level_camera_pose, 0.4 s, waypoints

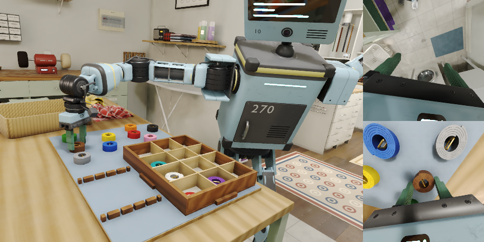R -347 360 819, 0 100 0, -26 0 -97, 53. L 779 55 720, 0 100 0, 100 0 8, 110. Base. Camera 1278, 2 29 96, 100 -8 0
R413590455500600500474500403053 L695514430500600500600500508110 B500500500

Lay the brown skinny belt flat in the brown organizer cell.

R413585455500600500474500403044
